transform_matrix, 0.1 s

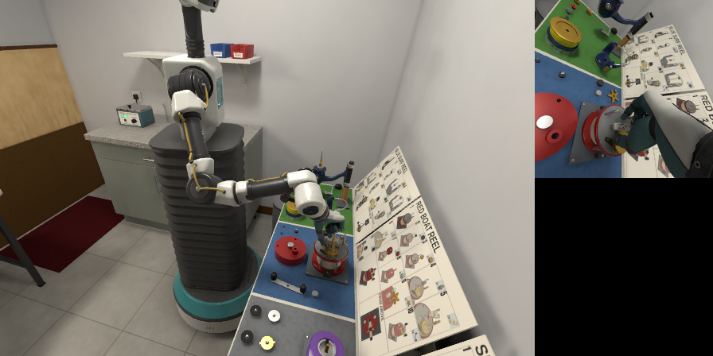R 494 -379 120, 16 -13 -98, 60 80 -1, 18, tips 15 24 124, 15 70 125, 7 44 74, -10 40 66, -22 39 60. Base. Camera 334 -1015 712, -6 86 -51, 100 8 2
matrix: -0.781 0.604 0.159 0.494 0.590 0.797 -0.131 -0.379 -0.206 -0.008 -0.979 0.120; gripper: 0.018; thumb: 0.015 0.024 0.124; index: 0.015 0.070 0.125; middle: 0.007 0.044 0.074; ring: -0.010 0.040 0.066; little: -0.022 0.039 0.060
base: 0.000 0.000 0.000

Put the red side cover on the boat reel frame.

matrix: -0.779 0.604 0.167 0.494 0.590 0.797 -0.131 -0.379 -0.212 -0.003 -0.977 0.128; thumb: 0.015 0.023 0.124; middle: 0.006 0.044 0.074
